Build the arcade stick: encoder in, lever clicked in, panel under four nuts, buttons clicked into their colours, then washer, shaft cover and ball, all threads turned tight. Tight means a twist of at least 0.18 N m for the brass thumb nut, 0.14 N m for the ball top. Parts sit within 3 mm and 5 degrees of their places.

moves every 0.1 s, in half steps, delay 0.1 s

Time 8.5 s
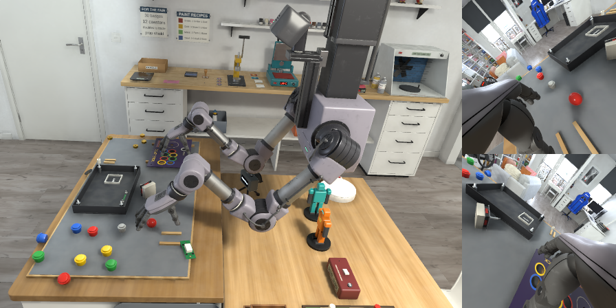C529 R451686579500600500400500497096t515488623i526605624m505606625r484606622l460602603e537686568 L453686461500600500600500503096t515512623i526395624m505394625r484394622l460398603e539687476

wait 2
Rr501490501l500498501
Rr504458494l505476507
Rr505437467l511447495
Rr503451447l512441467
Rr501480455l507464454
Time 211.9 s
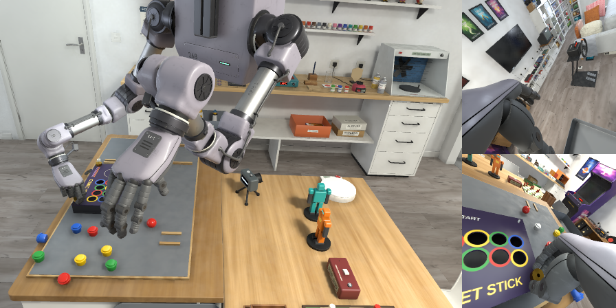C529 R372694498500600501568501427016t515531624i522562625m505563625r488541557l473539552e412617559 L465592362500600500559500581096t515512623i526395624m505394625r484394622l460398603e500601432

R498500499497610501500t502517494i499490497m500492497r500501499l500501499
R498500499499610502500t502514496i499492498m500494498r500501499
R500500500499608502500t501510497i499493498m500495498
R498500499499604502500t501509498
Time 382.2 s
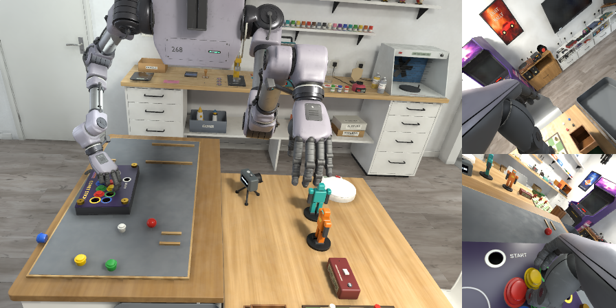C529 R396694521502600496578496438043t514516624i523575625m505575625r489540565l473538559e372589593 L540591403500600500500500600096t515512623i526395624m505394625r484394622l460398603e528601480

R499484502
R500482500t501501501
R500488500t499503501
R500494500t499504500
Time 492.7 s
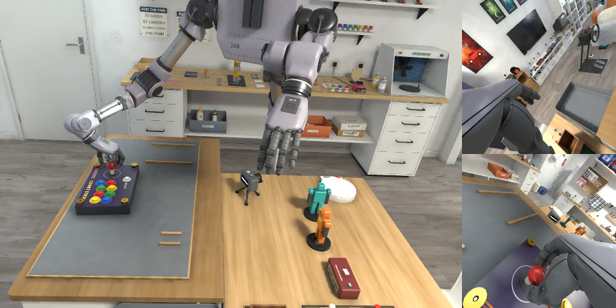C529 R388687548500600499593501536038t515520625i523573626m505573625r489540566l473538559e426609581 L529591413500600500541500591096t515512623i526395624m505394625r484394622l460398603e549601488

R503498499503444499500
hold
hold
hold
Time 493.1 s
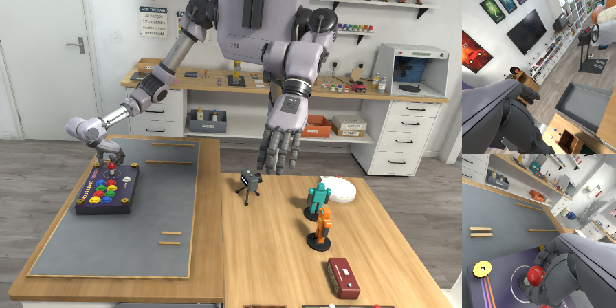C529 R388687548500600500576500565038t515520625i523573626m505573625r489540566l473538559e431612574 L529592413500600500541500591096t515512623i526395624m505394625r484394622l460398603e549601488

hold
Rt500501500i500499500m500499500
R500502500t500505500i500495500m500496500
R500502500500502500500t500506500i499495500m500495500
Rt500505500i500495500m500495500
Rt500504499i500498499m500499499
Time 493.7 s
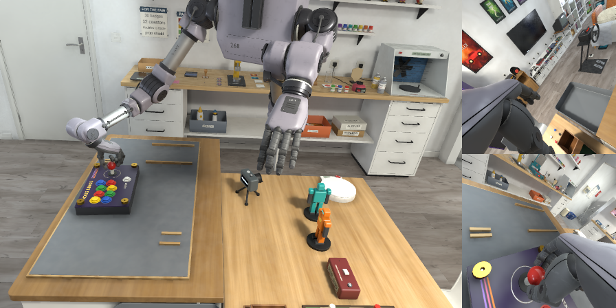C529 R389687548500600500577500564030t515524625i522569626m505569625r489540566l473538559e431612573 L529592413500600500541500591096t515512623i526395624m505394625r484394622l460398603e549601488

R500500500500502500500t501506498i500497499m500498499r500500497l500500498
hold
R500500500500506500500t501507499i500496500m500497500r500500497l500500497
R500498500500524500500r500500497
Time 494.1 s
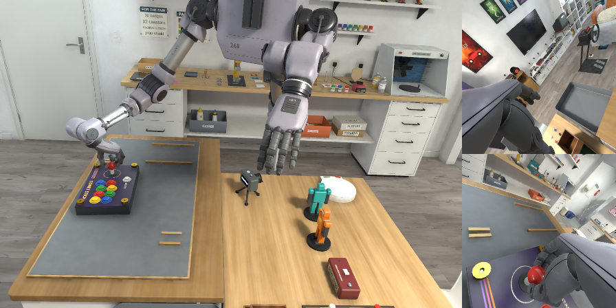C529 R389687548500600500578500563029t515525624i522569625m505569625r489540563l473538557e431612573 L529592413500600500541500591096t515512623i526395624m505394625r484394622l460398603e549601488

R500498500500546500500i500496499l500500498
R500500500500574500500r500500497l500500498
R499500502500596500500
R499500502500608500500
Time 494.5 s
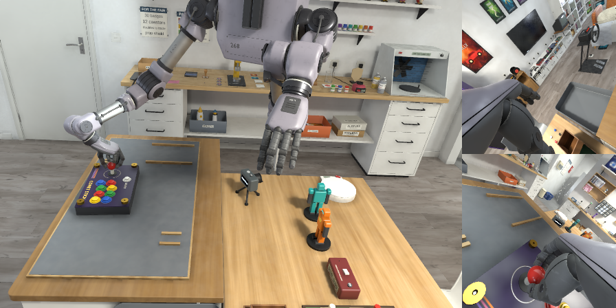C529 R388687548500600501599500516028t515525624i522569625m505568625r489540559l473538554e425609582 L529591413500600500541500591096t515512623i526395624m505394625r484394622l460398603e549601488

R501500503498610499500r500501499l500501499
R501500503498610499500
R500500500498610499500
R500498500497612501500
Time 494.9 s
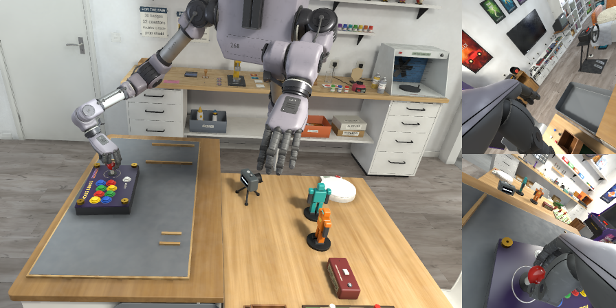C529 R389688548500600501585501447028t515525624i522569625m505569625r488541559l473539554e422606600 L529592413500600500541500591096t515512623i526395624m505394625r484394622l460398603e549601488

R502498501497610501500
R502500501497602501500
R500500500497592501500
R500500500497584501500
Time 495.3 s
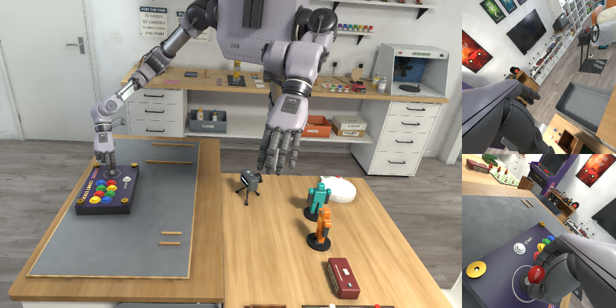C529 R389688548500600502523501403028t515526624i522569625m505569626r488541558l473539554e425599623 L529592413500600500541500591096t515512623i526395624m505394625r484394622l460398603e549601488

R500500500497582501500
R500500500499580502500
R503498499499580504500
R501498498499580504500
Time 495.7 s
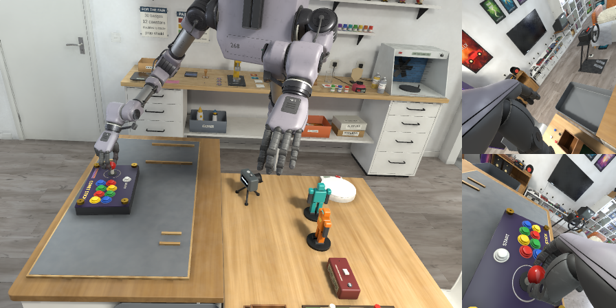C529 R389687548502600501463501407028t515526624i522569625m505569626r488541558l473539554e436603631 L529591413500600500541500591096t515512623i526395624m505394625r484394622l460398603e549601488

R501500498499586502500
R501500498501596503500
R501500498501606503500
R499500497501608503500
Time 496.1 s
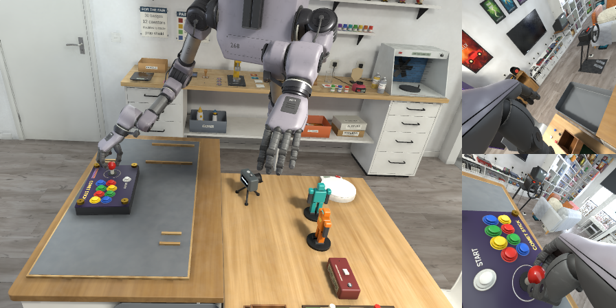C529 R389688548501600499408501461028t515526624i522569625m505569626r488541558l473539554e454615623 L529592413500600500541500591096t515512623i526395624m505394625r484394622l460398603e549601488

R498498499501610503500
R498498499503608503500
R499498497504610501500
R498498499502610501500
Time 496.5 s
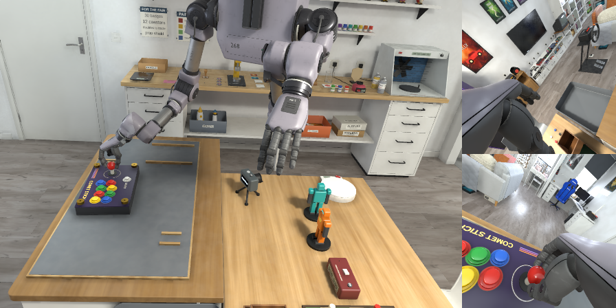C529 R389688547500600499408501540028t515525624i522569625m505568625r488541558l473539554e459623603 L529592413500600500541500591096t515512623i526395624m505394625r484394622l460398603e549601488

R498498499502608501500
R500498500503610499500
R498498499503610499500
R498498499503610499500
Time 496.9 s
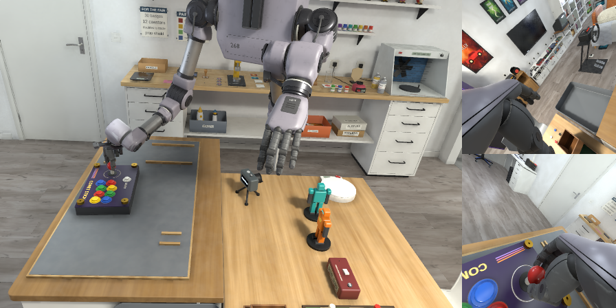C529 R389688547500600498466501594028t514525624i522568625m505568625r488541558l473539554e451622583 L529591413500600500541500591096t515512623i526395624m505394625r484394622l460398603e549601488

R500498500503604499500
R500496500503586497500
R500496500503560497500
R500498500501532498500
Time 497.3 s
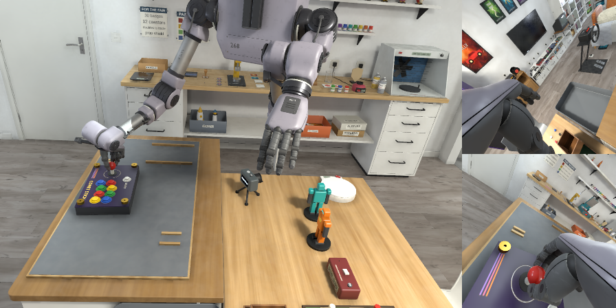C529 R389688548500600500529500596028t515525624i522569625m505568626r488541558l473539554e440617574 L529592413500600500541500591096t515512623i526395624m505394625r484394622l460398603e549601488

R500498500
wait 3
Rm500497498r500501499l500501499
hold
R500496500
hold
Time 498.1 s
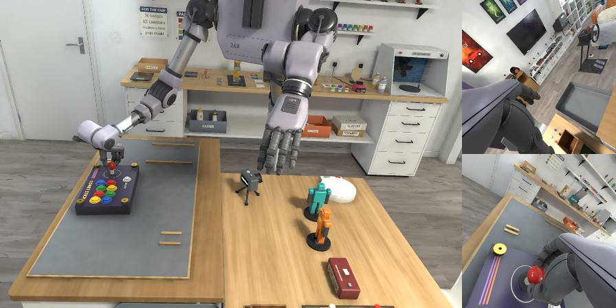C529 R389687548500600500533500595028t515525625i522569625m505568625r488542558l472540553e440617573 L529592413500600500541500591096t515512623i526395624m505394625r484394622l460398603e549601488

hold
Rt501505499i500497499m500498499
Rt500501500i500499500m500499500
Rt500499500i500501500m500501500
R498498499500492500500
R500500500500452500500t500499500i500501500m500501500
R503502499500412500500t500499500i500501500m500501500
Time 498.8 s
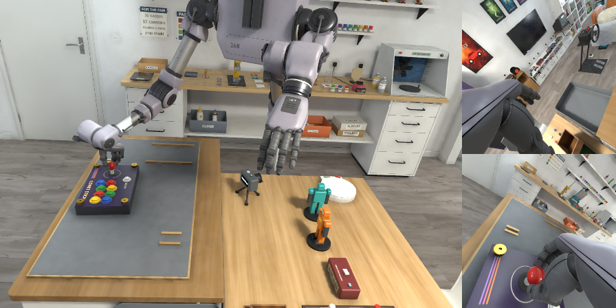C529 R388687547500600500526500596031t515524625i523570625m505570625r488542558l472540553e442618575 L529591413500600500541500591096t515512623i526395624m505394625r484394622l460398603e549601488

R504502499500394500500t500496500i500503500m500503500
R500500500499390502500
R500500500499390502500m500501500r500499501l500500501
R502502501499390502500r500499504l500499504
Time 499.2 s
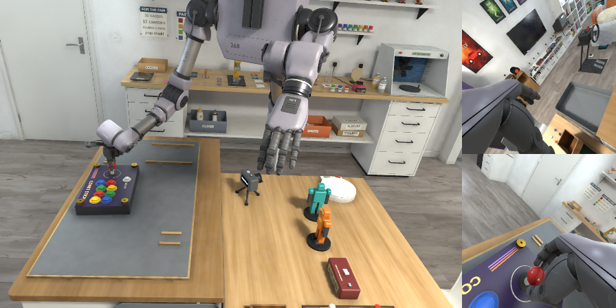C529 R388687547501600500451500587037t515520625i523573625m505573625r488542558l472540553e455623589 L529592413500600500541500591096t515512623i526395624m505394625r484394622l460398603e549601488

R502502501499390502500m500501500r500499505
R500500500499390502500m500501500r500499505l500499504
R500500500497390501500r500499504l500499503
R502500501498390499500r500499503
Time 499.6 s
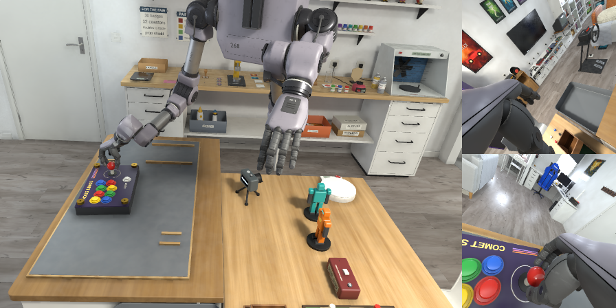C529 R389687547500600501403500523038t515520625i523573625m505573625r489540563l473538557e459622610 L529592413500600500541500591096t515512623i526395624m505394625r484394622l460398603e549601488

R502500501498390499500r500500502
R500498500498390499500l500500501
R499498502498398499500
R500498500496404499500
